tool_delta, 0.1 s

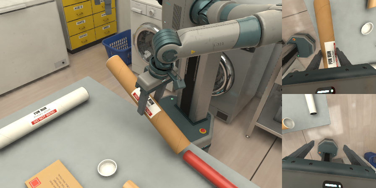R -162 315 985, 0 100 0, -45 0 89, 128. L 27 525 587, -16 97 18, -75 0 -66, 59. Camera 636, 0 63 78, 100 0 0

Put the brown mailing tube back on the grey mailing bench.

R500499500500500500500 L498500501500499500490
